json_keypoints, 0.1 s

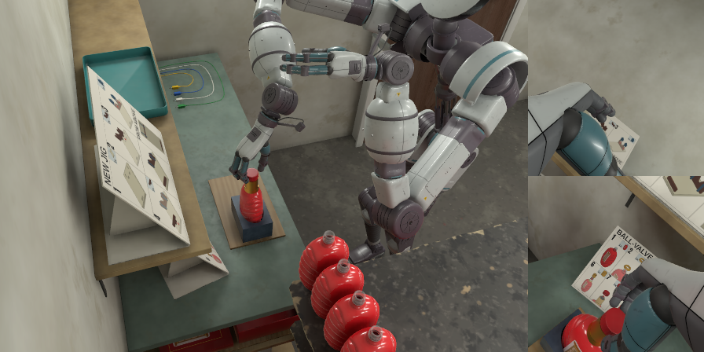R 736 -25 1071, -1 -1 -100, 99 17 -1, 47, tips 22 24 154, 33 91 155, 9 92 154. L 633 23 1492, 61 -78 -14, -77 -54 -35, 119, tips 21 14 152, 30 -130 154, 6 -130 154. Base. Camera 1239 911 2188, -34 -59 -73, -88 48 3
{"right": {"points": [737.2, -23.6, 1191.3, 703.5, -30.9, 1071.6, 769.4, -19.7, 1071.1], "thumb": [21.8, 24.3, 153.5], "index": [33.4, 91.3, 154.6], "middle": [9.4, 91.8, 154.3]}, "left": {"points": [559.9, 116.6, 1508.9, 580.2, -14.3, 1467.6, 686.7, 60.8, 1515.9], "thumb": [21.4, 13.5, 151.9], "index": [29.9, -129.6, 153.6], "middle": [5.8, -130.1, 154.5]}, "base": [0.0, 0.0, 0.000]}

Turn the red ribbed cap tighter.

{"right": {"points": [736.8, -25.4, 1192.3, 707.5, -40.8, 1072.3, 765.6, -9.1, 1072.3], "thumb": [21.7, 24.5, 153.5], "index": [33.3, 91.2, 154.7], "middle": [9.4, 90.9, 154.3]}, "left": {"points": [560.1, 116.9, 1508.7, 580.5, -13.9, 1467.4, 686.9, 61.3, 1515.7]}, "base": [-0.1, 0.0, 0.000]}
